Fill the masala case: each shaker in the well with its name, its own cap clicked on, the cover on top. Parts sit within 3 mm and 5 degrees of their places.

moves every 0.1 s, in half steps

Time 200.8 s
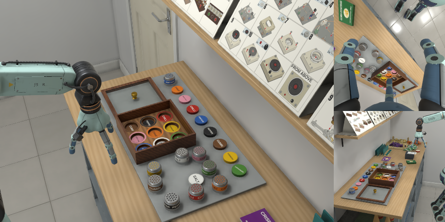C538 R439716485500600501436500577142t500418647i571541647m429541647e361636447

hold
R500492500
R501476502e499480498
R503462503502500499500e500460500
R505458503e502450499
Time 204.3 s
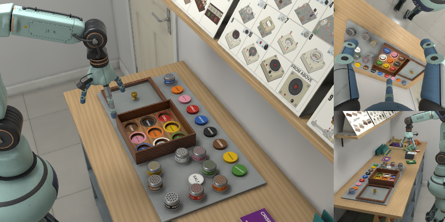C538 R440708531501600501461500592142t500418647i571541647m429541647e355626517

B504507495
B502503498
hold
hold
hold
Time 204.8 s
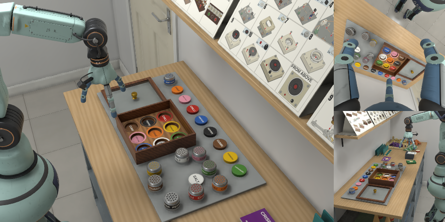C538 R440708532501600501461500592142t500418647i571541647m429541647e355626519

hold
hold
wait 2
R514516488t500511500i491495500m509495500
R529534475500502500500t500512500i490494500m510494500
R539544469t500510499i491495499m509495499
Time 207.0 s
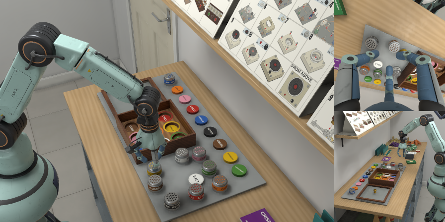C538 R478752499500600500474500596038t500467645i521512644m479512644e405643512

R542548463500504500500t500497502
R541548465500504500500t500498501
R541550465499504498500
R539550466
R532546472
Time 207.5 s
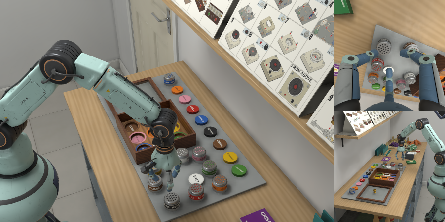C538 R490766489499600500477500597056t500464646i531518646m469518646e419655506

R521540482500502497500
R509524492
hold
hold
hold
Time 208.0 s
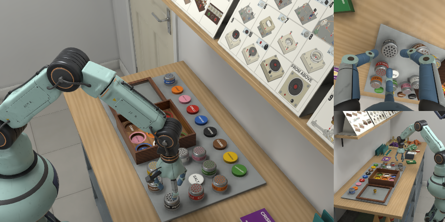C538 R492771487500600500477500597056t500464646i531518646m469518646e422658504

hold
R500522500
R496544501
R496548501501500502500
R498538501
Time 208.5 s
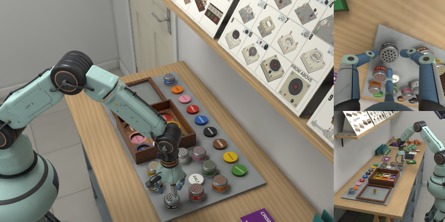C538 R492778487500600501477499597056t500464646i531518646m469518646e425662504

R500524500502500499500
R500512500
R500504500
hold
hold
R500502500t500505500i496498500m504498500
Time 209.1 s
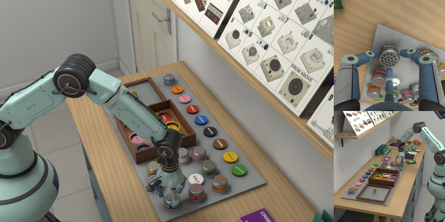C538 R492782487500600501478499597056t500464646i531518646m469518646e426663503

hold
R500502500t500505500
Rt500505500i497498500m503498500
Rt500499500i497498500m503498500
Ri497498501m500500501
Rt500506498i494497498m506497498
Rt500514496i488493495m513493495
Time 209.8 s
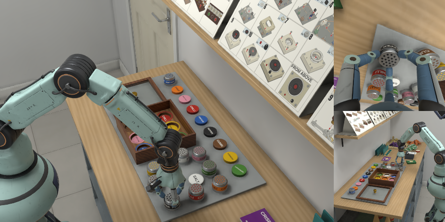C538 R492782487500600501477499597046t500468646i526515647m473515647e426663503

Rt500518494i482490491m519489491
Rm518489492
hold
hold
R500478500
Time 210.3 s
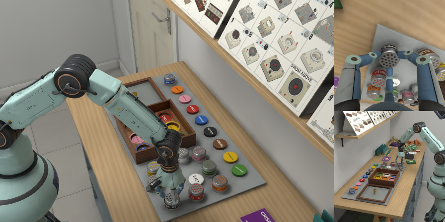C538 R492782487500600501477499597043t500470646i525515646m474515646e426664503

R500452500
R498426501
R497416508i484489492m517488492
R492424536
R484444567
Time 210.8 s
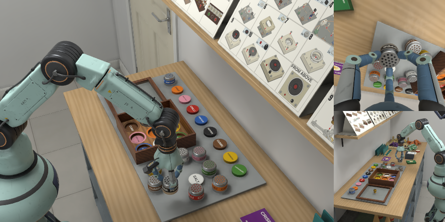C538 R491763492501600501478499597043t500470646i525515646m474515646e419654506

R481468588
R479486598
R478498599
R478500599
R478500599
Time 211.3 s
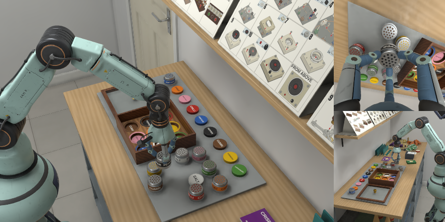C538 R485760519501600501478499597043t500470646i525515646m474515646e412648518

R478500599
R478500599
R476500600i485488493
R478500599
R478500599
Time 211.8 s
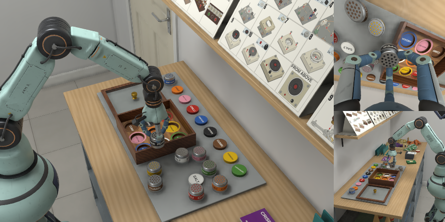C538 R479760547501600501478499597043t500470646i525515646m474515646e409646529

R478500599500500500500
R476500600
R478500599
R478500599
R480500599
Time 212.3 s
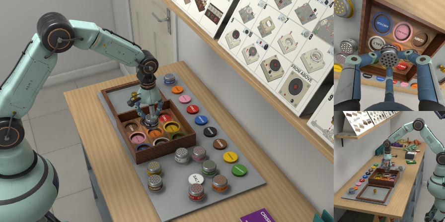C538 R473760572500600500478500597043t500470646i525515646m474515646e407648541

R479500598
R478504593
R481506585
R487514564
R491518542
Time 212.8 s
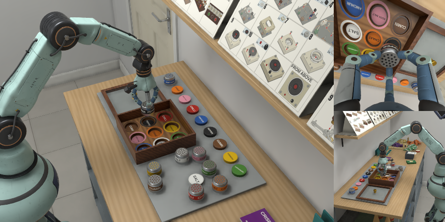C538 R468762595500600500478500597043t500470646i525515646m474515646e407652553

R496512520
hold
hold
hold
hold
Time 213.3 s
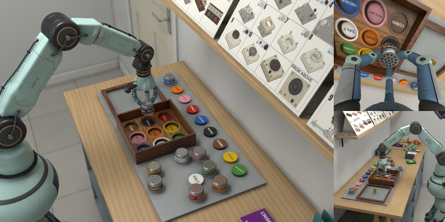C538 R467763598500600501478499597043t500470646i525515646m474515646e407653554

R498514501
R498530504
R497542505
R497546503i485487493m516487493
R498542501
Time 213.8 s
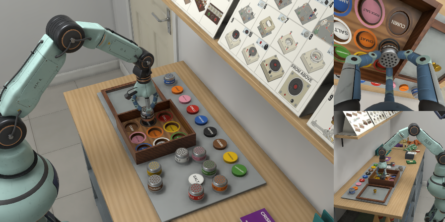C538 R466773599500600501478499597043t500470646i525514646m474515646e409657556

R500532500
R500522500
R500516500
R500514500
R500514500
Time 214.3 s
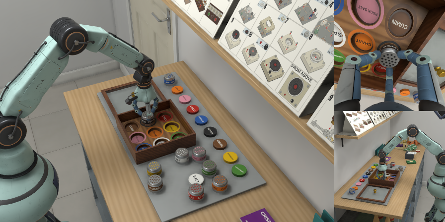C538 R466779599500600501478499597043t500470646i525514646m475515646e412660558

R500512500
R500510500
R500506500
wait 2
Rt500508498i492494497m508493497
Rt500499500i499500500m501500500
Rt500498500i502501500m498501500
R500502500501500502500t500496500i503502500m497502500
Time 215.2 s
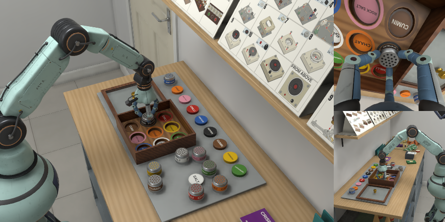C538 R466780599500600501478499597046t500468647i526515646m473515646e412661558

Rt500496500i504502500m496502500
hold
hold
Ri501501500
R500498500i501501500m499501500
hold
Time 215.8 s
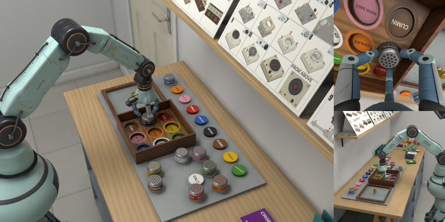C538 R466780599500600502478498597055t500464647i530517646m469518646e412661558

R500488500
R502468499
R512452487
R531446468500502500500
R549456449500504500500
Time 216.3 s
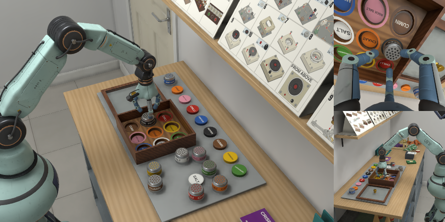C538 R470771596500600502478498598056t500464647i531518646m469518646e411657554

R563476435500506500500
R569492430500506500500
R570500428498508501500
R569502427498508501500
R567502428500508500500
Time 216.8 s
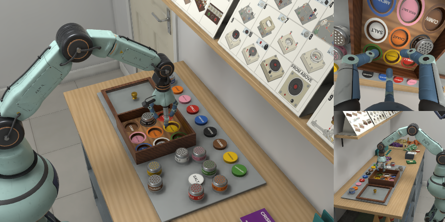C538 R488768577499600502484498599056t500464647i531518646m469518646e419661545

R569500430499508498500i501501500
R570500428499508498500
R570502428500508500500
R572502427500508500500
R567504431499506498500
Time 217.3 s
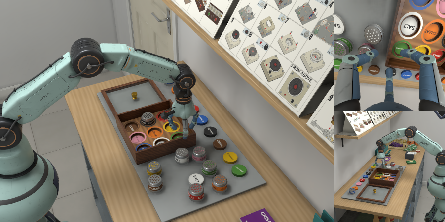C538 R507768557499600502492498600056t500464647i532518646m469518646e430670537

R563506435499504498500
R552512447500504500500
R537520463
R521520479
hold
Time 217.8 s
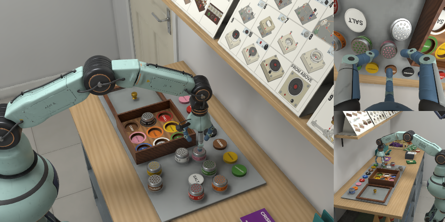C538 R518771544499600502494498600056t500464647i532519646m469518646e437682531

hold
hold
R500500500
hold
hold
R500522503
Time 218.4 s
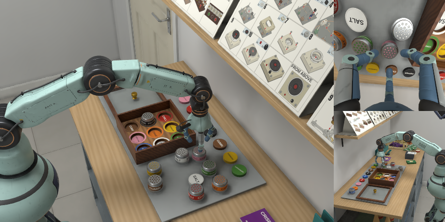C538 R519772544499600502494498600056t500464647i532519646m469518646e437682531

R500542503499500498500
R500544503
R498534501
R500522500
R500512500
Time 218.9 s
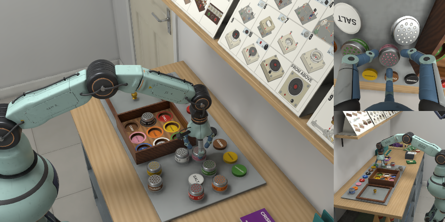C538 R519781544500600501494499600056t500464647i532519646m469518646e439686531

R500506500
R500502500
hold
hold
R500502500t500505500i496498500m504498500
hold
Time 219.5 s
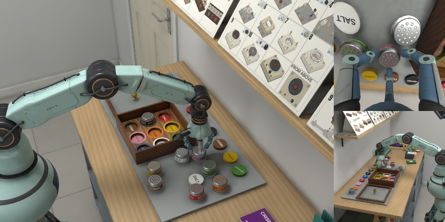C538 R519782544500600501494499600052t500467647i530518646m471517646e439687531

R500502500t500505500m504498500
Rt500501500i497498500m503498500
Ri497498501m503498501
Ri497498500m499500500
Rt500503499m503498499
Rt500507498i494496497m507496497
hold
Rt500507498i493496497m508495497
Rt500508498i492496497m509495497
Ri491495497m510494497
R500496500t500509497i490494496m511494496
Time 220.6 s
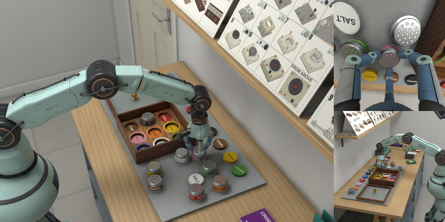C538 R519782544500600501494499600044t500470646i526515646m474515646e439687531

R500478500t500510497i489494496m512493496
R500454500i487493495m513492495
R497428500t500511496i486493495m514491495
R491414502t500512496i485492494m515491494
R463424516t500513496i484491494m516490494
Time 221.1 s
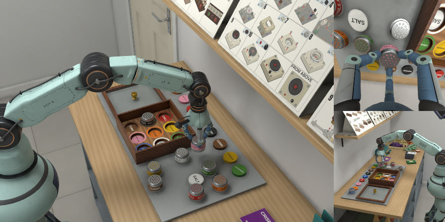C538 R518768545500600501494499600043t500470646i526515646m474515646e436679531

R436444530t500514495i483491493m517490492
R417468538i482490493m519489492
R408486543
R406498542
R406500542
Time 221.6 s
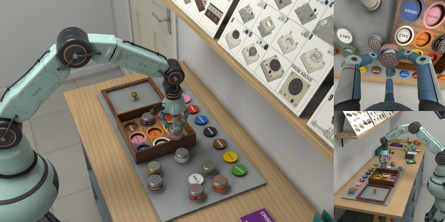C538 R494760556500600501495499600043t500470646i525515646m474515646e420658535

R406500542
R408500543
R408500543
R406500542
R411504541
